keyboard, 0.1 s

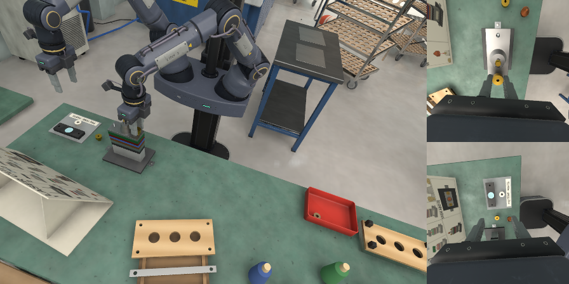R -425 545 709, 0 100 0, 31 0 95, 60. L -166 603 588, 0 100 1, 38 0 92, 24. Base. Camera 1576, 11 73 68, 99 -16 0

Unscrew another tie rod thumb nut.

L> q12 x24
